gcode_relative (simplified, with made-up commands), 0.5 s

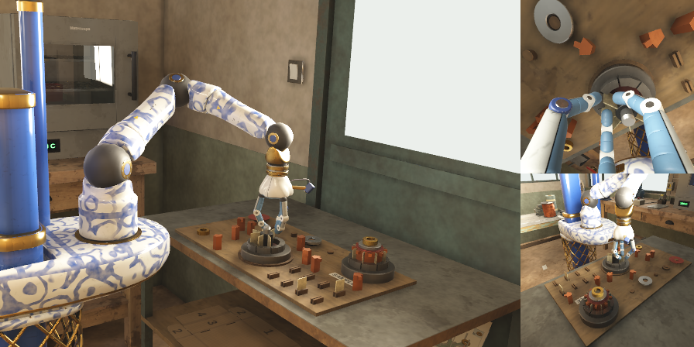R 485 -127 86, 1 1 -100, -93 -36 -1, 21, tips 0 -18 146, 15 9 146, -17 9 146. Base. Camera -486 -1284 583, 60 76 -23, 79 -61 5

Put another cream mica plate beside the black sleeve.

G91 G1 X-18.9 Y-44.9 Z59.3 A0.0 B0.0 C21.5 S23.7
M100 (middle) 1.6 -0.6 0.5
